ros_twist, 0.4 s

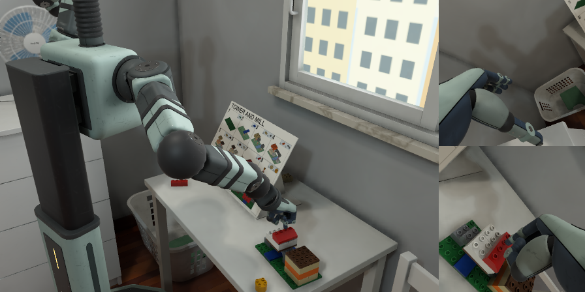R 262 -484 112, 1 1 -100, 95 -31 1, 0, tips 18 37 67, 12 58 108, 5 37 62, -8 34 56. L 277 386 467, 0 0 -100, -100 0 0, 81, tips 13 10 103, 18 -89 104, 3 -90 105, -11 -90 102. Base. Camera -511 -960 792, 67 61 -43, 67 -75 -1

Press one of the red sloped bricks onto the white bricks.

right_twist: {linear: {x: 0.003, y: -0.001, z: 0.001}, angular: {x: 0.00, y: 0.00, z: -0.02}}
right_gripper: {position: 0.000}
right_thumb: {thumb_x: 0.000, thumb_y: 0.000, thumb_z: 0.000}
right_index: {index_x: 0.008, index_y: -0.055, index_z: -0.005}
right_middle: {middle_x: 0.000, middle_y: 0.000, middle_z: 0.000}
right_ring: {ring_x: 0.000, ring_y: 0.000, ring_z: 0.000}
left_twist: {linear: {x: -0.001, y: 0.002, z: 0.000}, angular: {x: 0.00, y: 0.00, z: 0.00}}
left_gripper: {position: 0.081}
left_thumb: {thumb_x: 0.000, thumb_y: 0.000, thumb_z: 0.000}
left_index: {index_x: 0.000, index_y: 0.000, index_z: 0.000}
left_middle: {middle_x: 0.000, middle_y: 0.000, middle_z: 0.000}
left_ring: {ring_x: 0.000, ring_y: 0.000, ring_z: 0.000}
cmd_vel: {linear: {x: 0.000, y: 0.000}, angular: {z: 0.000}}
